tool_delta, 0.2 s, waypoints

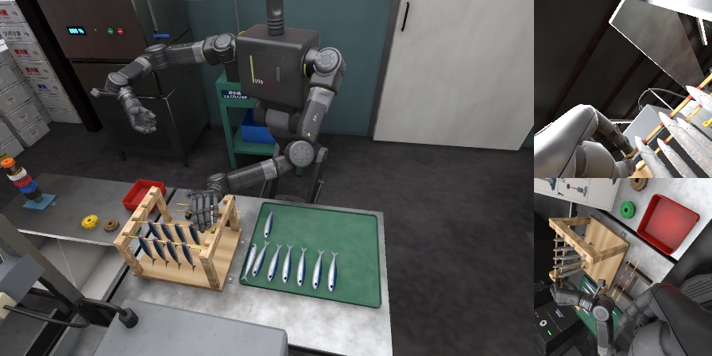R -441 566 924, 88 -5 -47, -14 92 -36, 16, tips 16 25 124, 15 69 125, 6 44 74, -10 40 66, -22 39 60. L -234 685 547, 6 26 -96, 15 95 27, 0, tips 15 -37 124, 21 -53 125, 4 -52 125, -12 -50 121, -28 -49 109. Base. Camera 876, -4 68 73, 100 7 0

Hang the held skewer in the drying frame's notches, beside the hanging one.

R500500500500500500499t500500500i500499500m500500499r500501500l500500500 L502508505498499496499t500492498i500501499m500503499r500502499l500499500 B500500500
